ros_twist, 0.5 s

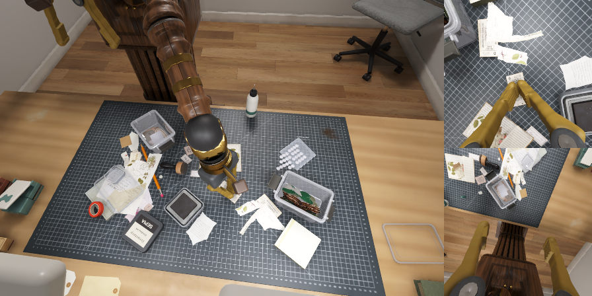R 429 34 286, 0 0 -100, 0 -100 0, 100. L 627 352 18, 16 25 -96, 84 -54 0, 0. Camera 828 369 550, -52 -8 -85, -12 99 -3

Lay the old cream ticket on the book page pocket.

right_twist: {linear: {x: 0.000, y: 0.000, z: 0.000}, angular: {x: 0.00, y: 0.00, z: 0.00}}
right_gripper: {position: 0.100}
left_twist: {linear: {x: -0.024, y: 0.041, z: 0.000}, angular: {x: 0.01, y: 0.00, z: -0.42}}
left_gripper: {position: 0.000}
